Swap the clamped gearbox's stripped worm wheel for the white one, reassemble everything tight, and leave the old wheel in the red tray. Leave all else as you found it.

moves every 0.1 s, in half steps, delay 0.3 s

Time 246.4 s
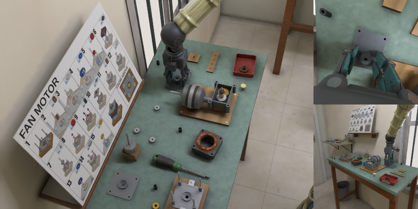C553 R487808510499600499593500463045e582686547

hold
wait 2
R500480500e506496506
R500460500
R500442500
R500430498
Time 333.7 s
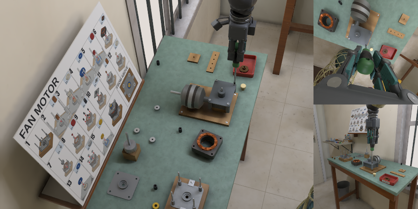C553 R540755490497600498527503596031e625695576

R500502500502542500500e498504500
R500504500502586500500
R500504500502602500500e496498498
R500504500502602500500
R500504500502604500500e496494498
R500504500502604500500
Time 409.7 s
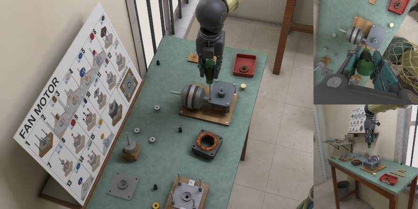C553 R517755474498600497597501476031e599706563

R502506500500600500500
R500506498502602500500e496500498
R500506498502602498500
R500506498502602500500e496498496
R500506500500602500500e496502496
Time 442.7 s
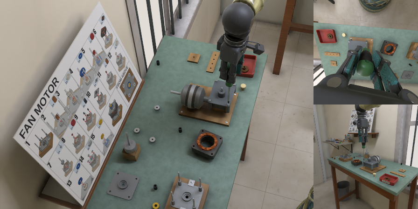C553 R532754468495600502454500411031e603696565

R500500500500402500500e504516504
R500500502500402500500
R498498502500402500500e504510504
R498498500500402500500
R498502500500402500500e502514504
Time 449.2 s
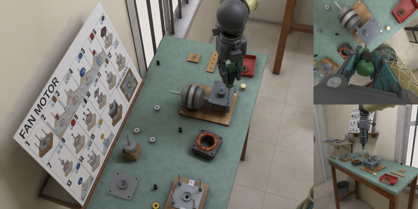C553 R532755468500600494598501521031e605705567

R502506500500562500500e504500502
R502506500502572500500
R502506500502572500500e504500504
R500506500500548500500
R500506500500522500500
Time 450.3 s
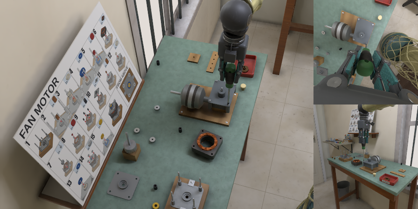C553 R532755468497600495595502469031e606704567

R475488453490462499500e463510476
R456512426484444495500e435532458
R441528409480430493500e416548441
R436532401478424493500e410550429
R438534397478422493500e409548419
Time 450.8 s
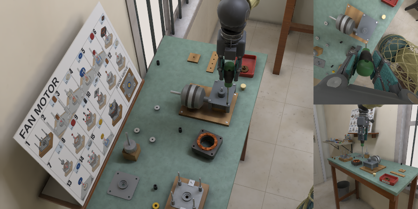C553 R530750464499600491599500488031e602702565

R438536397478422493500e409552407
R436534399480426493500e408546393
R438536399481430491500e409542381
R442530401485436489500e419530378
R447532409489446491500e427524376
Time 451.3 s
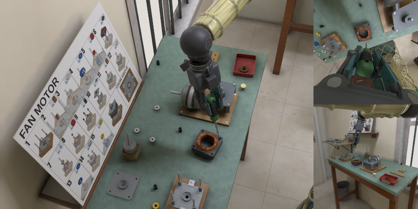C553 R513758438518596477583497555031e577715544

R462542434494464494500e453522409
R480552465498480496500e477528445
R493554488498492500500e491530474
R496550500500498504500e500522494
R479546511507500516500e502510502
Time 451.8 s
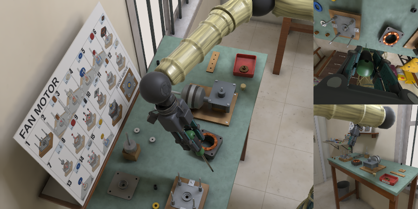C553 R498768414539590481543500590031e557724513

R457544518512500527500
R449556521514500533500
R447564521514502537500
R453566521514502533500e504510506
R461566518512500527500
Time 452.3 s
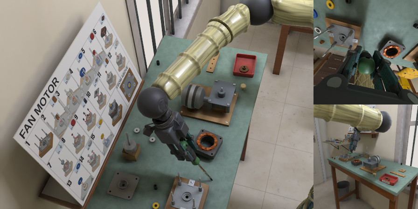C553 R492781414533593486539500592032e556728510

R473560514509500522500
R480550509507500518500e502516500
R486546507505500514500
R490546505503500510500
R492544504504500508500
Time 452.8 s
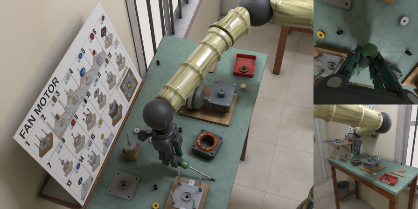C553 R481798419508600496539501592031e556729510

R494538502504500508500e502516498
R498524502
hold
hold
R500504500502500502521
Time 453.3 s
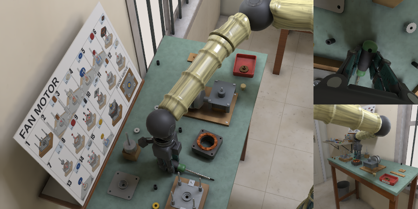C553 R478810420502600498539501592031e557734509

hold
hold
hold
hold
hold
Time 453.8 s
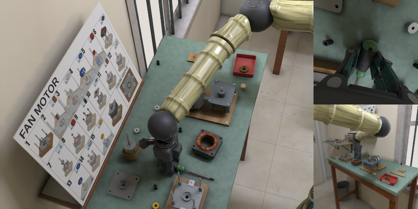C553 R478811420501600499540500592047e557735509

hold
R500470500
R502442504500500500494e501472512
R513436515500508502500e510472529
R532454532500516500500e521478549
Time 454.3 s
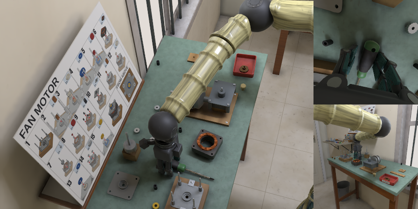C553 R478811420500600499540500592052e557735509

R551460559500530500500e534480572
R569462578500540498500e554480597
R579462588498544498500e562482601
R581464590500544498500e568482598
R581464592500546498500e574480596
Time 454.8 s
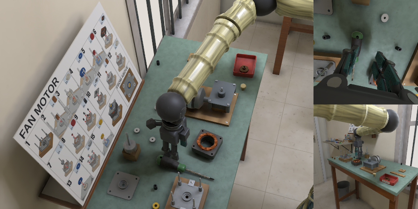C553 R486796430499600500554501584046e561728520

R581464590500546498500e577484590
R581462590500546498500e583482587
R581462592500546498500e587482581
R581470592502546498500e593484579
R581478592502546496500e596486573
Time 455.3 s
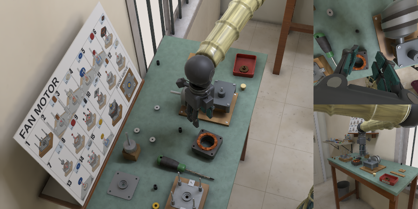C553 R508786454498600499584502554046e581723547

R583488591500546496500e604490570
R583498593500546498500e612500566
R583518593500546498500e616506560
R577536588500546498500e613512550
R564562568500546498500e592522535
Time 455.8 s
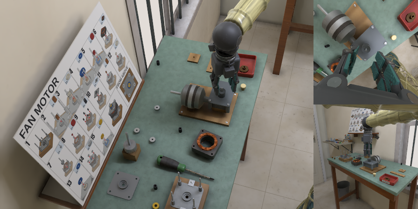C553 R531780479498600499599502514046e607718568

R547578551502546498500e565530520
R526574529502536498500
R509554512502522500500
R502528500500510500500
hold
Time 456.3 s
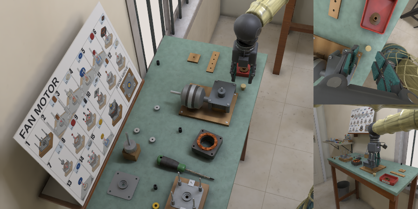C553 R548795498499600500596501472046e634723579

hold
hold
R500500500
hold
R502510500
R504532500
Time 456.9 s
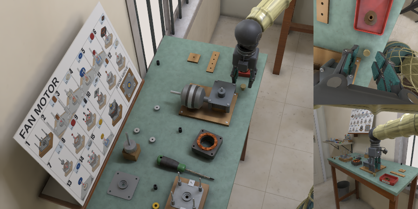C553 R548800498499600499594501465046e636726580

R504546500e502522498
R502544500e500524496
R502530500e502518498
R502514498e500508498
hold
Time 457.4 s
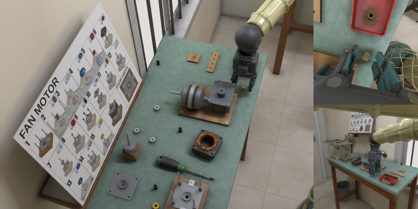C553 R549807498499600499594501465046e636728579

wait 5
R500498498
hold
hold
hold
R500500498500500500462
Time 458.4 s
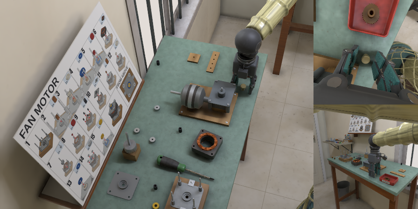C553 R549810498499600499594501465046e636730579

hold
R500500500
hold
hold
hold
hold
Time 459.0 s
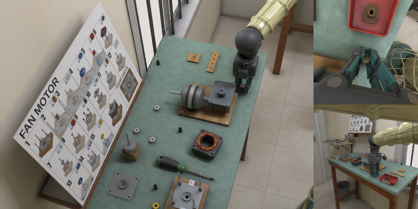C553 R549810498499600499594501465017e636730579

hold
R500490498
R500476498
R498446498
R496418498e500468504
R491400490e492468500
R481400481e476466495
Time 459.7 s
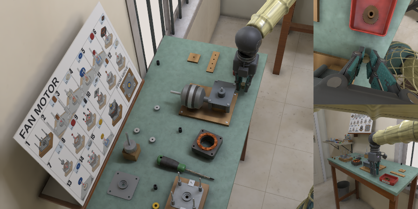C553 R549806498499600499594501465017e636729579

R454416459e437466482
R428436438e402480464
R418450429e393482456
R424460432e403488453
R449482451
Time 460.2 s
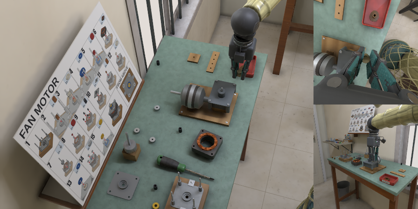C553 R542782492499600499594501465017e630720578

R470506472
R487520489500498502500
R496526498
R500526498
R502524498e502518500
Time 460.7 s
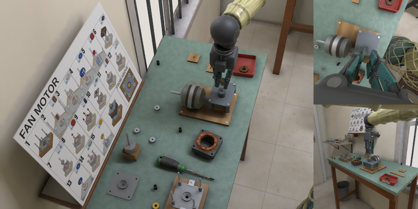C553 R527777479499600500594500465017e608718569

R502514500e502514500
hold
hold
hold
R500508498
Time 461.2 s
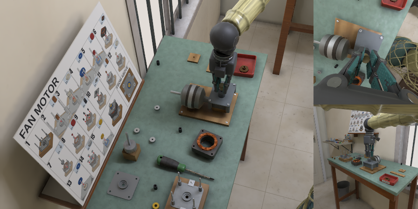C553 R527782479499600500594501466017e608721568

R500518500
R500522500
R500526500
hold
hold
R500516500
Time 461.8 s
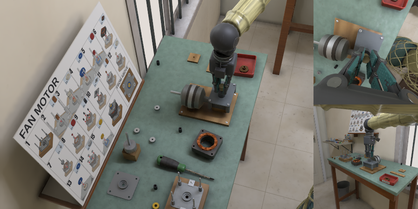C553 R527783479499600500594501466017e608721568

R500508500
R500500500e500508498
R500494498e500502500
Re500498500
hold
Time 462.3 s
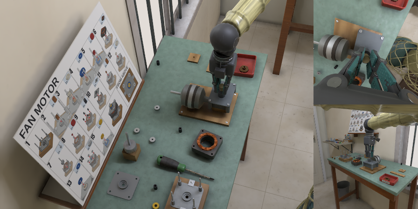C553 R527784479499600500594501466016e608721568

hold
hold
R500498500
R500500500500500500513
hold
hold
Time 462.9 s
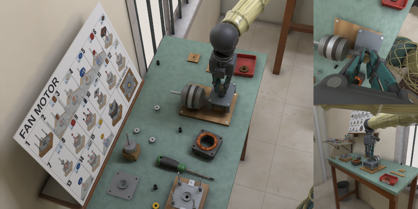C553 R527783479499600500594501466016e608721568

R500502498
hold
hold
hold
R500476500
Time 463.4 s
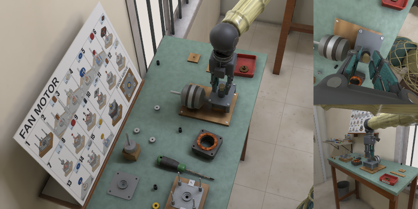C553 R527784479499600500594501466030e608721568

R500452500500500500540
R500428498500500500540e498468502
R502416498500500500540e498466500
R500408500500500500540
R498408500500500500540e496460498
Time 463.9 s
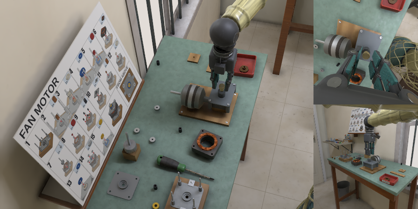C553 R527777479499600500594501466030e608718568

R500434498500500498540
R498456498500500498540
R500480500500500498540
R500492500500500500528
hold
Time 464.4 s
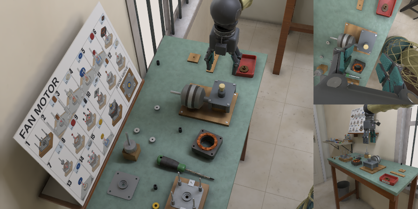C553 R527755479499600500594501466076e608709568

hold
hold
hold
hold
hold
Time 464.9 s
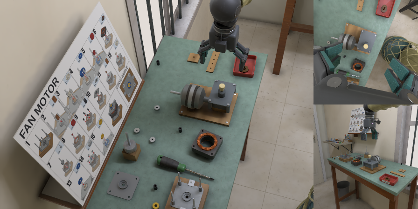C553 R527754479499600500594501466112e607707568

hold
hold
hold
hold
hold
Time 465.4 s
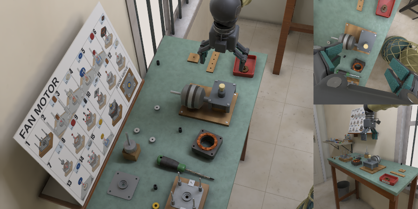C553 R527754479499600500594501466112e607707568

done
